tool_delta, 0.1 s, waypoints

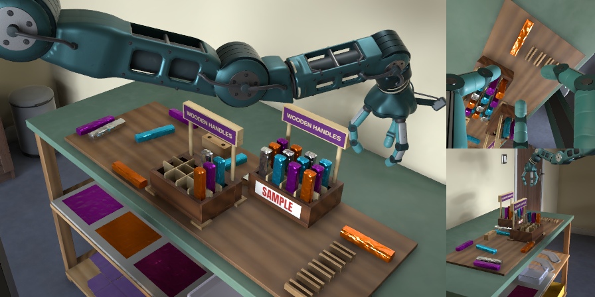R 339 545 845, 0 100 0, -68 0 -73, 63, tips 0 -40 152, 35 20 152, -34 20 152. Base. Camera 834, 1 55 84, 100 -2 0

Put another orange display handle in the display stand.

R500500546500500499499t500500500i500500500m500500500 B500500500
